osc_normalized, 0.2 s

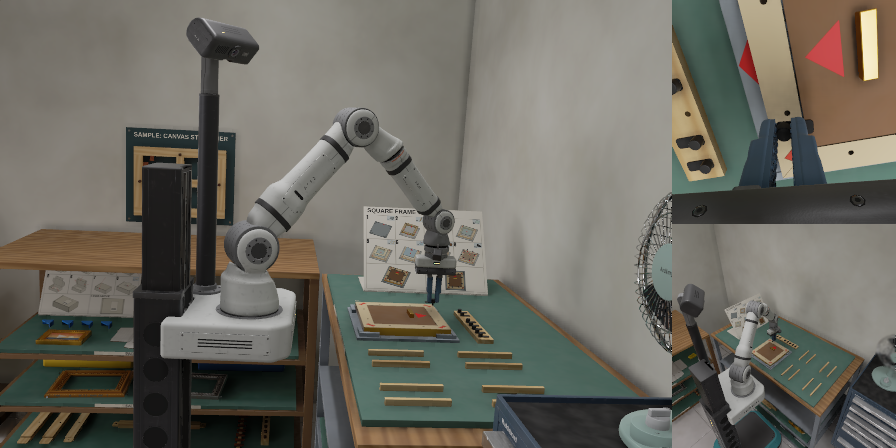R 560 220 84, 1 0 -100, -100 6 -1, 10. Base. Camera 217 -1526 567, 3 99 -16, 100 -2 5

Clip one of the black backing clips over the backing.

[-0.013, 0.001, -0.003, -0.001, -0.001, 0.112, 1.00, 0.000, 0.000, 0.000]
